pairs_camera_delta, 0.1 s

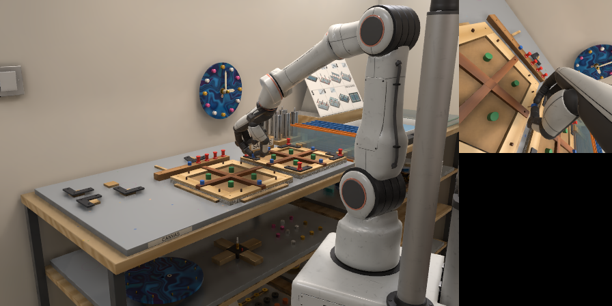R 86 12 1448, 22 87 44, -69 -18 70, 0, tips 24 51 154, 26 80 156, 9 64 89, -14 61 79, -31 59 72. Base. Camera 1312, -1 -96 -26

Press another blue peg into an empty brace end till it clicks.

position x=+11 y=+7 z=+2 rotation rx=-0.1 ry=+0.1 rz=-0.6 thumb thumb_x=+1 thumb_y=+10 thumb_z=-5 index index_x=+2 index_y=-10 index_z=-5 middle middle_x=+0 middle_y=+1 middle_z=+0 ring ring_x=+0 ring_y=+0 ring_z=+0 little little_x=+1 little_y=+0 little_z=+0 | base forward=+0 left=+0 turn_left=+0.0
